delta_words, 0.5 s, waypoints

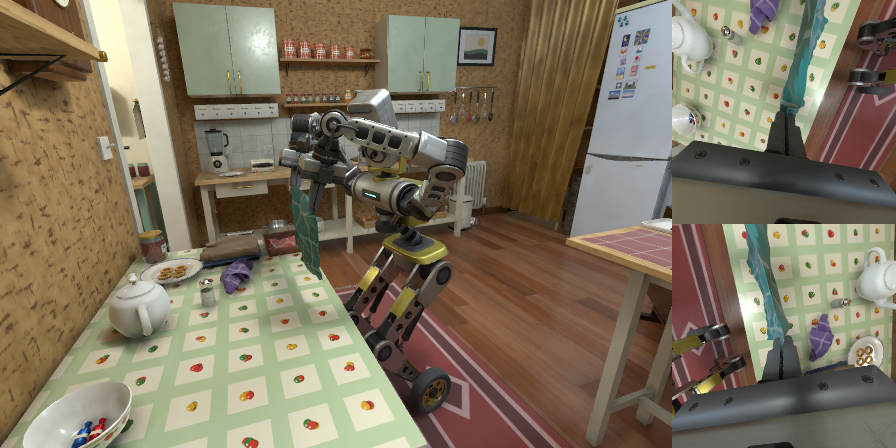R -136 207 975, -15 94 -31, -90 -26 -35, 2. L -68 206 792, -30 95 9, 90 26 35, 2. Base. Camera 1268, -1 31 95, 100 4 0

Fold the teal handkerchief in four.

R right 34 down 17 away 20 tipaway 1 open 1 L right 39 down 17 away 13 tipaway 1 open 1 B500500500
